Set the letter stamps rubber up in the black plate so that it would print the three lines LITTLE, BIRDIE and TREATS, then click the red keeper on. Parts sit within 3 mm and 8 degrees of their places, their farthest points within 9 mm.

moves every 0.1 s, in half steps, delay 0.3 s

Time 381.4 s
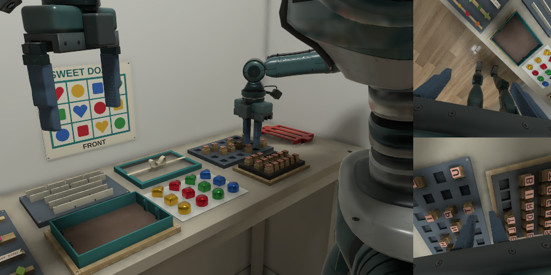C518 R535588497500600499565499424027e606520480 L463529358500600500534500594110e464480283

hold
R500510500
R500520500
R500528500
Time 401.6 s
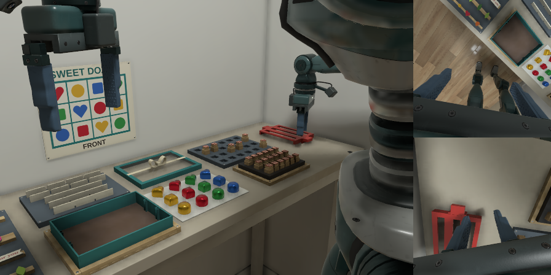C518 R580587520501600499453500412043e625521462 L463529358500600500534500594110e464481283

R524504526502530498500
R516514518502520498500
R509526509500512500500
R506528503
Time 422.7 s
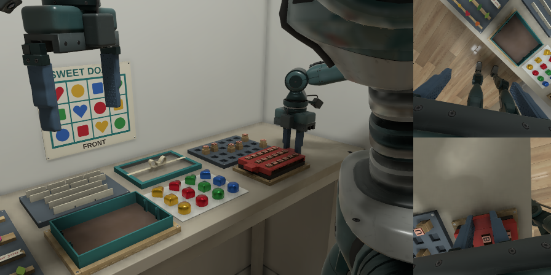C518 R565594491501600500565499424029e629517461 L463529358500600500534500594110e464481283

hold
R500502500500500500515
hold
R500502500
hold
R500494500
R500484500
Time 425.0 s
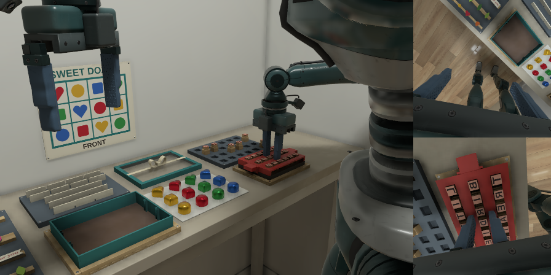C518 R547591476501600500565499424026e620524466 L463529358500600500534500594110e464480283

R502530500
R502532500
hold
hold
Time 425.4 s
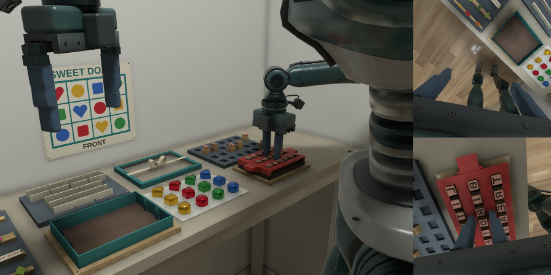C518 R547591476501600500565499424026e619524466 L463529357500600500534500594110e464480283

R500520500
R500508500
R498494498
R493482493500500502518
R474480476
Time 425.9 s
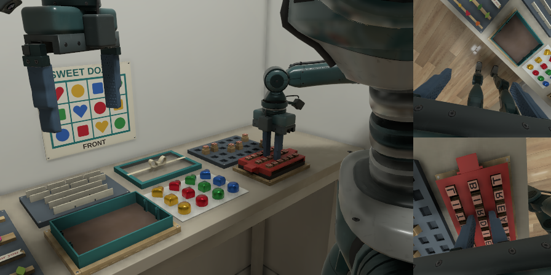C518 R547591476501600500565499424026e619524466 L463529357500600500534500594110e464481283

R452490457
R431498443
R425500437e428558495
R442500450
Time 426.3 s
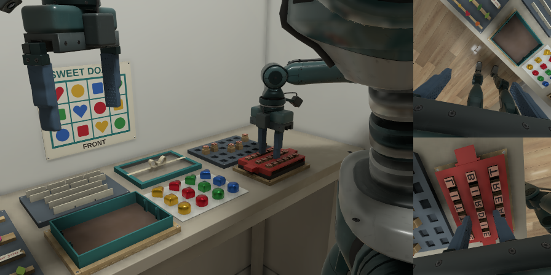C518 R543588472500600499565499424044e618524467 L463529358500600500534500594110e464481283

R467502469
R487510489
R496520498
R500526500
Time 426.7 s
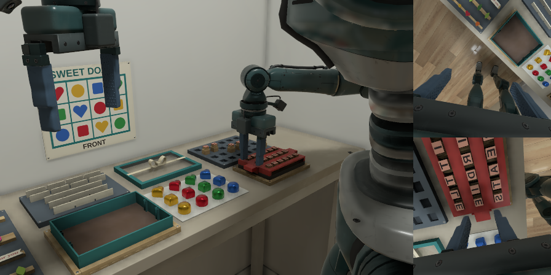C518 R531588462500600500565499424044e606534466 L463529358500600500534500594110e464481283

R500522500
R500516500
R500508500
hold
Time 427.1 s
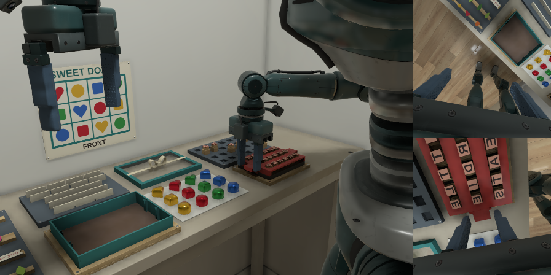C518 R529592460500600500565499424044e604536465 L463529358500600500534500594110e464481283

hold
R500500500500500500460
R500500500500500500460
R500500500500500500460
hold
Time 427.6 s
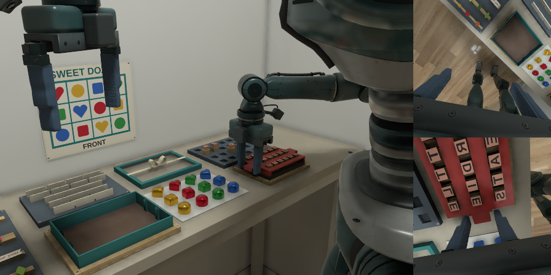C518 R529594460500600499565499424044e604536465 L463529358500600500534500594110e464481283

hold
hold
hold
R500498500
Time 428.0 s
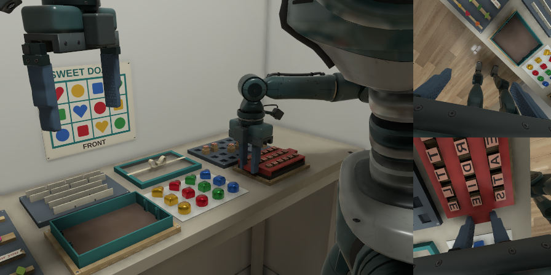C518 R529594460500600499565499424029e604536465 L463529358500600500534500594110e464481283

R500496500
R500494500
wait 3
R500500500
R500502500
R500502500
R500502500500500498515
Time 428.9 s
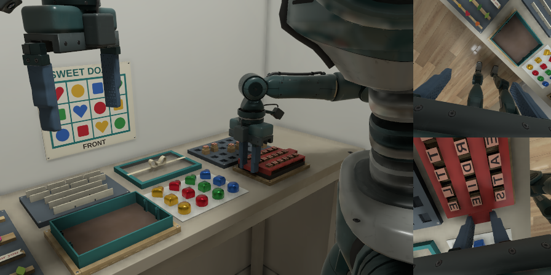C518 R529593460499600499565499424029e604536465 L463529358500600500534500594110e464481283

hold
hold
hold
R502500500
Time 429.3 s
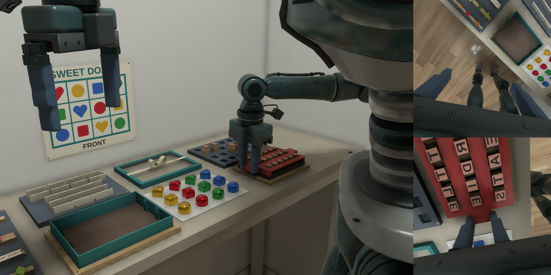C518 R529594460500600499565499424030e604537465 L463529358500600500534500594110e464481283

R502492500
R502480500
R502462500
R508450503500500500540
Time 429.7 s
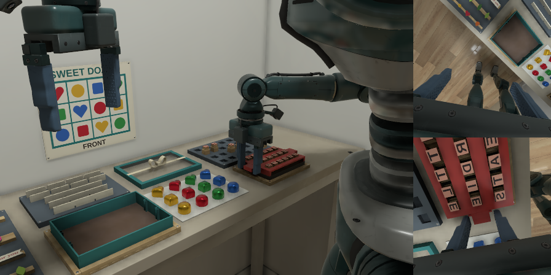C518 R529594460501600499565499424044e603537465 L463529358500600500534500594110e464481283

R525442508500500500540
R545440514500500500540e543464510
R560434520500500500540e560454504
R568430522500500500540e567448496
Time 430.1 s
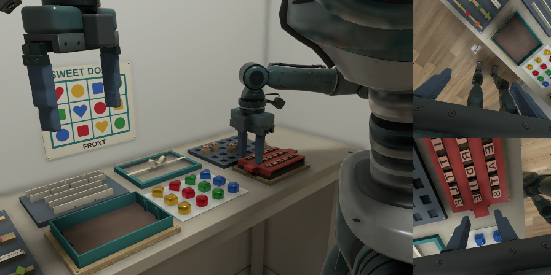C518 R531585461501600499565499424050e604535467 L463529358500600500534500594110e464481283

R568430522500498500538e565452488
R562438520
R545456514
R527474509
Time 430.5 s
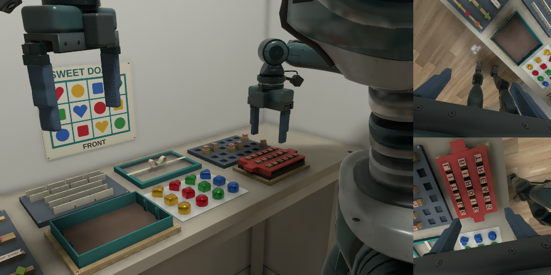C518 R543571465500600499565500424086e616525468 L463529358500600500534500594110e464481283

R512490505
hold
hold
hold
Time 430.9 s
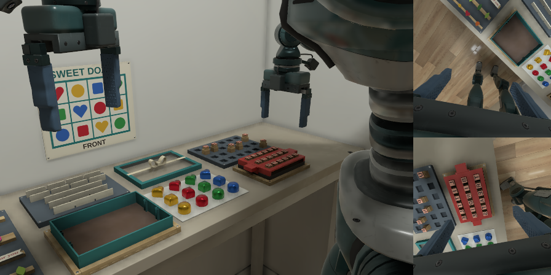C518 R552562468500600499565499424110e625520464 L463529358500600500534500594110e464481283

hold
hold
hold
hold
